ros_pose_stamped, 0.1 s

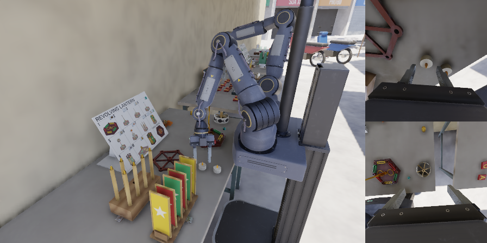R 341 -352 1147, 0 0 -100, 0 -100 0, 110. L 284 217 866, -17 30 -94, -87 -49 0, 54. Base. Camera 8 988 1460, 40 -81 -43, -90 -43 -2
right_pose: {position: {x: 0.3411, y: -0.3517, z: 1.1468}, orientation: {x: -1.000, y: 0.001, z: 0.001, w: 0.001}}
right_gripper: {position: 0.1100}
left_pose: {position: {x: 0.2838, y: 0.2171, z: 0.8664}, orientation: {x: -0.850, y: 0.498, z: 0.151, w: 0.087}}
left_gripper: {position: 0.0542}
base: {forward: 0.0000, left: 0.0000, turn_left: 0.000}

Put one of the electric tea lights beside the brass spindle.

right_pose: {position: {x: 0.3411, y: -0.3517, z: 1.1469}, orientation: {x: -1.000, y: 0.001, z: 0.000, w: 0.000}}
left_pose: {position: {x: 0.2836, y: 0.2172, z: 0.8541}, orientation: {x: -0.850, y: 0.498, z: 0.151, w: 0.087}}
base: {forward: 0.0001, left: -0.0001, turn_left: 0.000}
